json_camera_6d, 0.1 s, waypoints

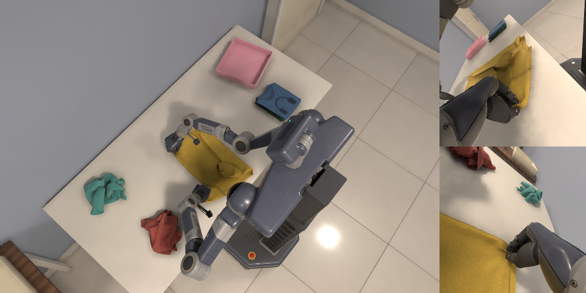R -242 26 1879, -5 43 90, -83 49 -28, 0, tips 15 36 125, 21 51 126, 3 50 126, -12 48 121, -28 50 110. L -75 263 1778, 0 38 93, -52 79 -32, 1, tips 15 -35 124, 21 -51 126, 4 -52 125, -13 -48 122, -28 -52 109. Base. Camera 1747, 2 -41 -91
{"right": {"position": [-0.242, 0.026, 1.879], "rotation": [0.561, 0.762, -0.325, -0.826, 0.489, -0.280], "gripper": 0.000, "thumb": [0.015, 0.036, 0.125], "index": [0.021, 0.051, 0.126], "middle": [0.003, 0.050, 0.126], "ring": [-0.012, 0.048, 0.121], "little": [-0.028, 0.050, 0.110]}, "left": {"position": [-0.075, 0.263, 1.778], "rotation": [0.856, 0.479, -0.193, -0.517, 0.792, -0.324], "gripper": 0.001, "thumb": [0.015, -0.035, 0.124], "index": [0.021, -0.051, 0.126], "middle": [0.004, -0.052, 0.125], "ring": [-0.013, -0.048, 0.122], "little": [-0.028, -0.052, 0.109]}, "base": [0.000, 0.000, 0.000]}

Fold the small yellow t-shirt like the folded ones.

{"right": {"position": [-0.238, 0.028, 1.882], "rotation": [0.554, 0.765, -0.329, -0.830, 0.477, -0.288], "gripper": 0.000, "thumb": [0.015, 0.044, 0.123], "index": [0.021, 0.045, 0.124], "middle": [0.004, 0.047, 0.126], "ring": [-0.012, 0.047, 0.121], "little": [-0.028, 0.049, 0.109]}, "left": {"position": [-0.076, 0.264, 1.779], "rotation": [0.856, 0.480, -0.191, -0.517, 0.794, -0.322], "gripper": 0.000, "thumb": [0.015, -0.041, 0.124], "index": [0.021, -0.048, 0.125], "middle": [0.004, -0.047, 0.125], "ring": [-0.013, -0.047, 0.122], "little": [-0.027, -0.050, 0.109]}, "base": [0.000, -0.001, 0.000]}
